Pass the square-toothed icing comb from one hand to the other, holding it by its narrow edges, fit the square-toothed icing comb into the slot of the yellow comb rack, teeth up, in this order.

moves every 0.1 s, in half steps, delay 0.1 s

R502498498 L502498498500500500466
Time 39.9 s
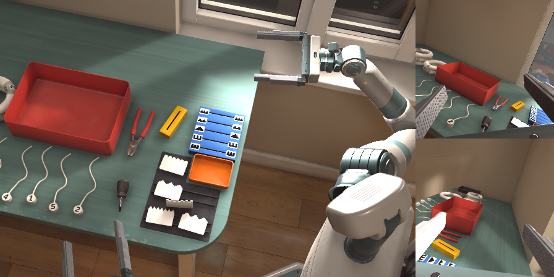C560 R544823506401507509508489599128e669874472 L444820371479507597588458522128e489854236

L517508508496502504500
L540524522485508507500
L565544539477514512500
L583560550468518515500
L595570558464520517500
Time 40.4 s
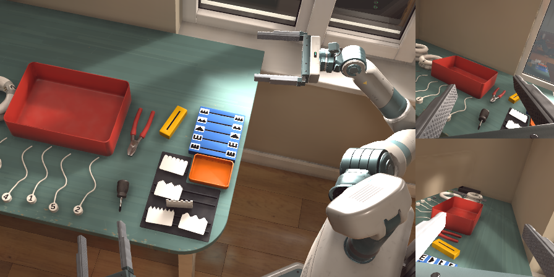C560 R544823506401507509508489599128e669874472 L451824375483514597590463521094e488854237

L601576560460520518500
L600578562460522518500
L598582562460522518500
L594584562460522518500
L592586561458522518500
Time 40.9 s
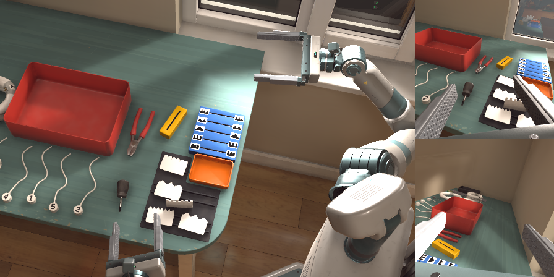C560 R544823506401507509508489599128e669874472 L470840387493538592597479516094e480854249

L588588561458522518500
L584592561458522518500e454498620
L578596562460522518500e460498625
L570600561460522518500
L557598558464520517500
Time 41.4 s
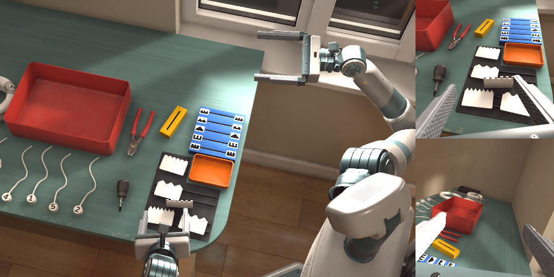C560 R544823506401507509508489599128e669873472 L486859400500561579600494505094e471855271

L541592552468516515500
L527572537479512510500
hold
L505518507
hold
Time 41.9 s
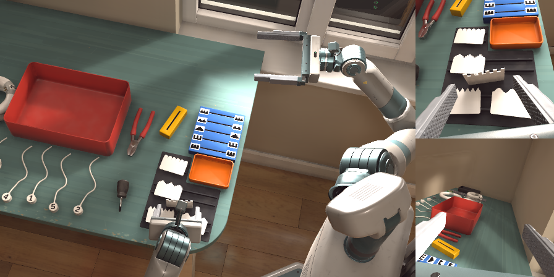C560 R544823506401507509508489599128e669874472 L493873409502574567600502496094e468857289

hold
R500498498 L502500498
hold
hold
hold
L502496496
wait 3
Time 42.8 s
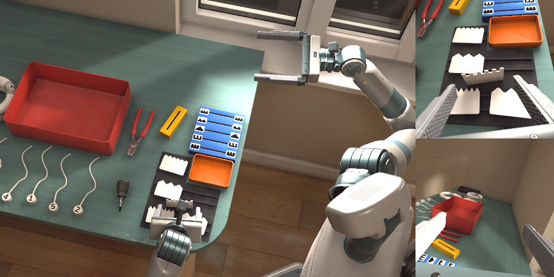C560 R544823506401507509508489599128e669874472 L493874409502574567600502495094e468857290

L502500500500500500494
L501514510498498500500
L500530522
L501538528
L501534526
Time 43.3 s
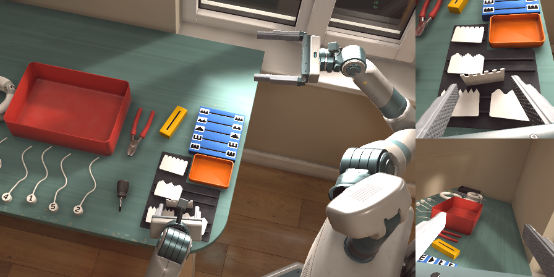C560 R544823506401507509508489599128e669874472 L493877411502575566600502496088e468858291

L500524518500500498500
L501514510
hold
hold
hold
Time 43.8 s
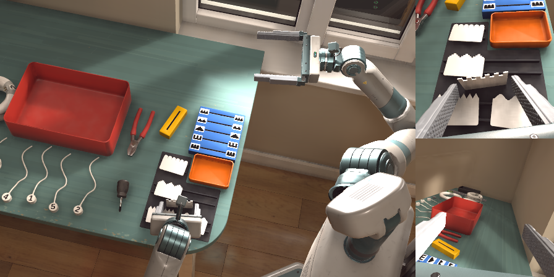C560 R544823506401507509508489599128e669874472 L493881414502575566600501496088e470862294

L500498498500500500472
hold
L500498498
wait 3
R478498476505494492466 L500480500
R452498453508488485500 L500460504502504502500
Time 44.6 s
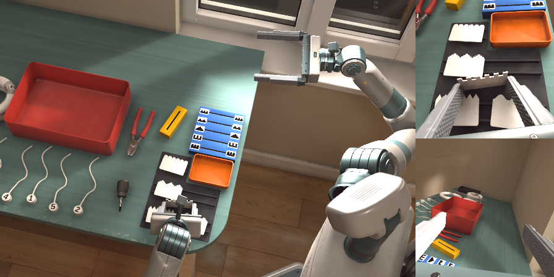C560 R544823506401507509508489599128e669874472 L493881415502575566600500496074e470862294

R425500428512480477500 L495440514501516506500
R408502413515476471500 L491430525503528510500
R401506404517472468500e450372620 L484424539503538512500
R397508401517472466500e437348626 L479426548505542513500
R395512399519472466500e428326623 L476432556505544513500
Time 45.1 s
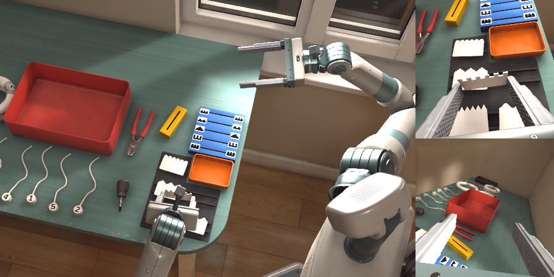C560 R530824493402521498494481598094e664859488 L491871418507575566599505484074e466854298

R395516401517472468500 L474440560505544513500
R401520408517472468500 L472448562505542513500
R410522417515474469500 L472456560505538513500
R415524423515476471500 L472460560505536513500
R415526425515476471500 L472464560505536513500
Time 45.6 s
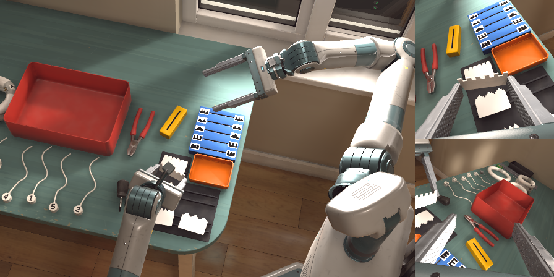C560 R509827475412544484470474592094e647822510 L486860430520574564589514456074e462843309

R413532427515476471500 L472468562505538513500
R409542427517474470500 L469470565505540513500
R405552428517474472500 L467472569505542515500
R410558435514478475500 L465472571505542515500
R425558448510482481500 L467476565505538515500
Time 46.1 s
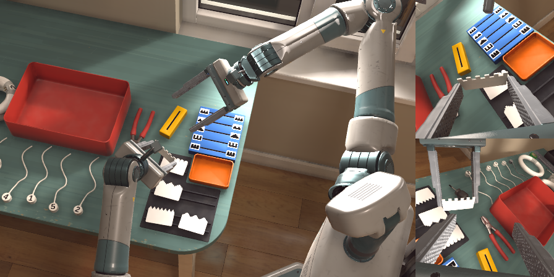C560 R492835461426563476450472582094e618780513 L480854443531575559572521434074e463835325

R451540465 L479484546503526510500
L491490525
R491504489 L499494508
hold
hold
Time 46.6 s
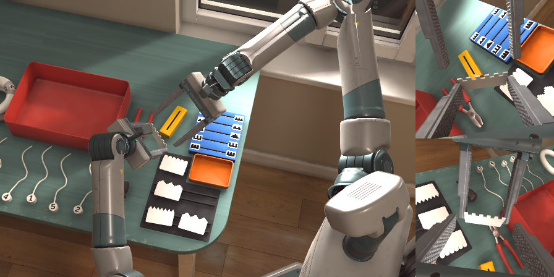C560 R482842455433570474442473577094e599769509 L475851452536576554558527423074e466829337

hold
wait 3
R502496496
hold
hold
hold
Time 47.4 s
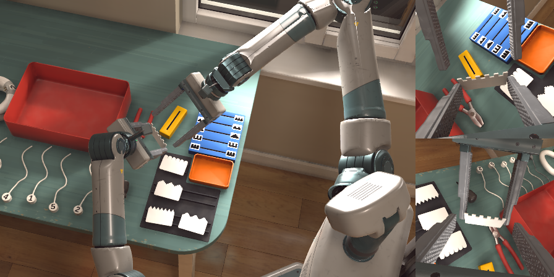C560 R482842454433570474442473577094e599769509 L475851452536576554558527423074e466828337

R495510493500500500494
R485520490
R479526488
R479524488
R487516491
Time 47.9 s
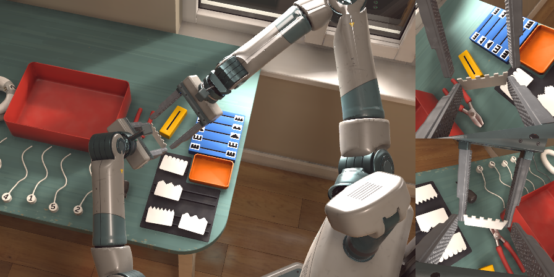C560 R480845453433570474442473577088e596769509 L475851452536576554558527423074e466828337

R493508493
hold
hold
hold
R500500496500500500472
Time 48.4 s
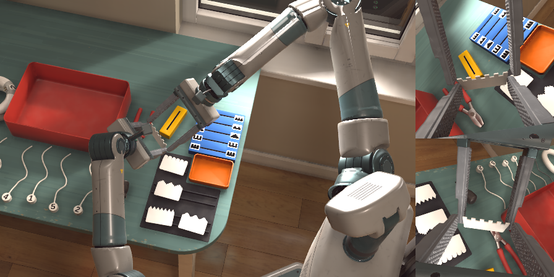C560 R478847453433570473442474577088e593770509 L475851452536576554558527423074e466828337

hold
hold
R502498496
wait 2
L500498498502500500530
hold
L500498498
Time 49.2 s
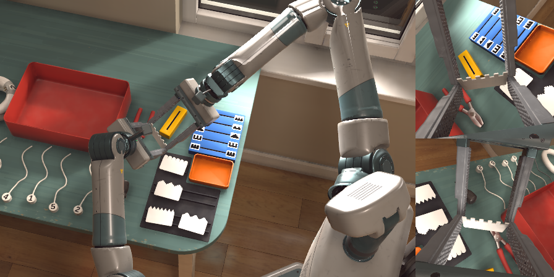C560 R478847453433570473442474577074e593770509 L475851452536576554558527423085e466828337

R500498498 L500498498500500500500
L499494494
L490474479
R502496500500502500500 L476450457
R513488509498512500500 L463426432
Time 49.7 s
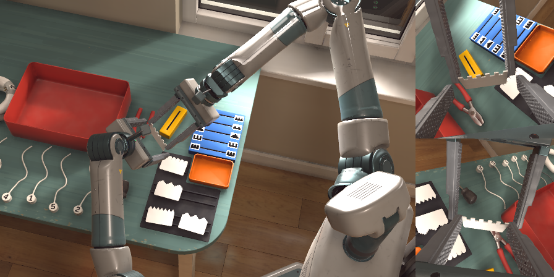C560 R478847453433570473442474577074e593770509 L474849451536576554558527423104e465828336

R522478522496522498500 L454414413
R529478537492534497500 L452410399
R527484549490542497500 L452412395
R521494556490546497500 L454422399
R516502560490548497500 L459434410
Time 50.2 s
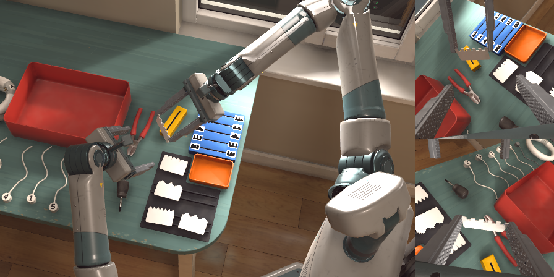C560 R482845459430570483457478587074e599771510 L465833434536576554559527424104e461820324

R512510559488548497500 L472456435
R512516559488550497500
R510520557488550497500
R508524557490550497500
R509530553490548497500
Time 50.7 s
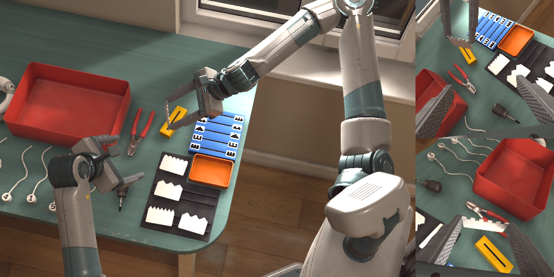C560 R484847471430571501488486598074e603776512 L461827424536576554558527423104e459816316

R507534551490548497500
R508538545488548497500
R506540543488550497500
R506544537488550495500e448496493
R507548531490548495500e439484486
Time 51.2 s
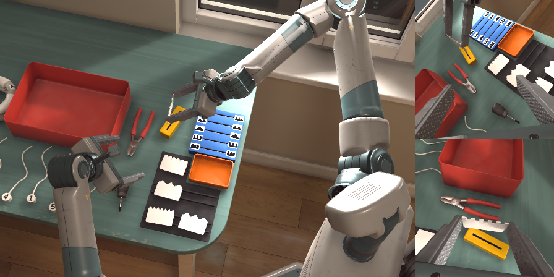C560 R485855481435573518520494598074e599779513 L461826424536576554558527423104e459816316

R506552523490546497500e432476481
R507552515492542497500e428474479
R505538509494530497500e445482485
Re467490491
hold
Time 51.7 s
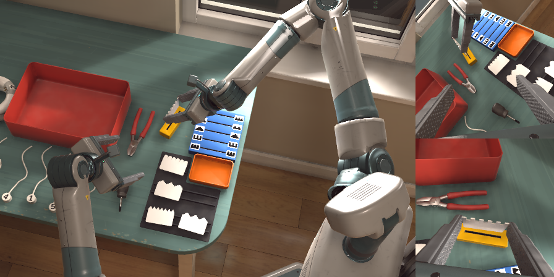C560 R486865486443576530547499589074e587776510 L461827424536576554558527423104e459816316

hold
R502498498
hold
R500500498
R502512498
R504526498
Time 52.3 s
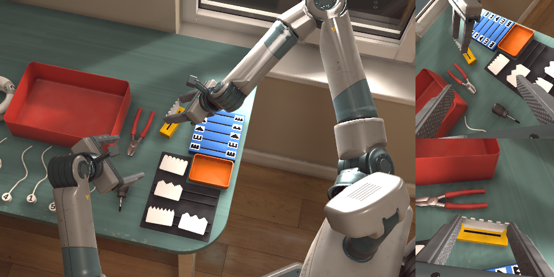C560 R486866486444577531548499588074e586775509 L461826424536576554558527423104e459816316

R504530498e482512500
R502528498e478504496
R502522496e480494494
R500516496e481492492
R502512498e484498494
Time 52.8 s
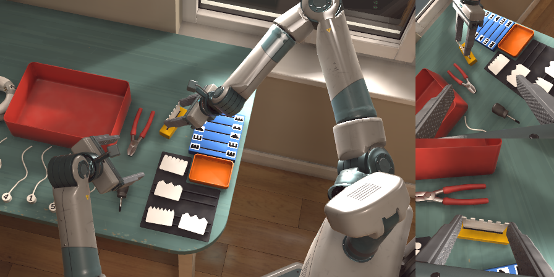C560 R486871486444577531548500588074e583777509 L461827424536576554558527423104e459816316

R500510498e486500497
R502508498
hold
hold
hold
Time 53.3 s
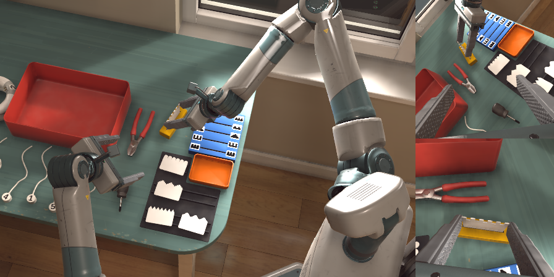C560 R486873486444577531548500588074e582776509 L461827424536576554558527423104e459816316

hold
R500504498
R500512498
R500516498
R500514498
R502508498
R502504498
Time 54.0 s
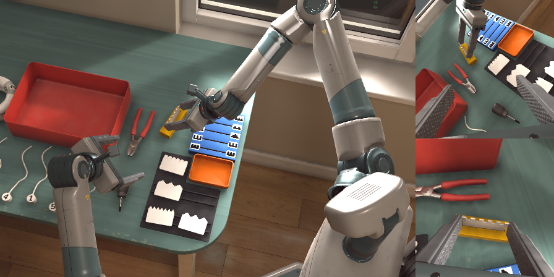C560 R486876486444577531548499588074e581778509 L461827424536576554558527423104e459816316

hold
hold
R502504498498500498526
hold
hold
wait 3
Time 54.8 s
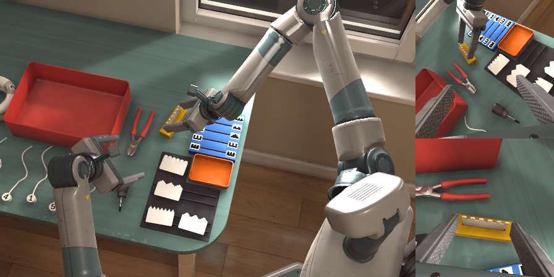C560 R487876486444577531548500588099e581778509 L461827424536576554558527423104e459816316

R502490496
R509466493
R517436490
R530406481
R541390474
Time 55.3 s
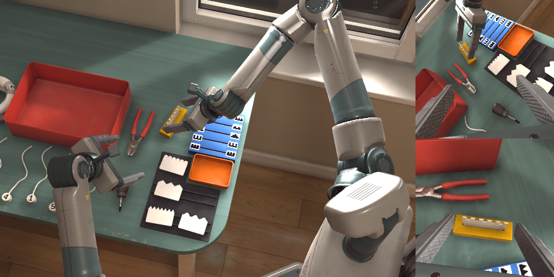C560 R487873486444577531548500588100e583776509 L461827424536576554558527423104e459816316

R547390470
R547402472
R534434479
R519462488
hold
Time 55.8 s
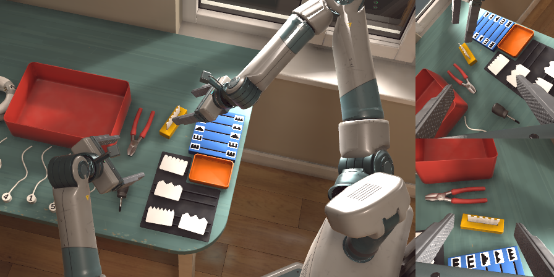C560 R495853481444577531548500588100e595766507 L461826424536576554558527423104e459816316

hold
hold
hold
hold
hold
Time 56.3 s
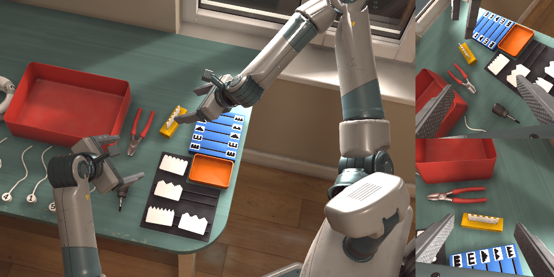C560 R496852481444577531548500588100e596765507 L461827424536576554558527423104e459816316

hold
hold
hold
hold
hold
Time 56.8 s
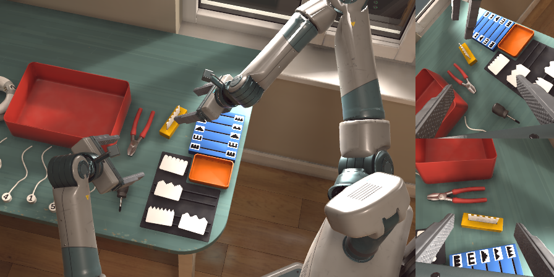C560 R496852481444577531548500588100e596765507 L461827424536576554558527423104e459816316

done
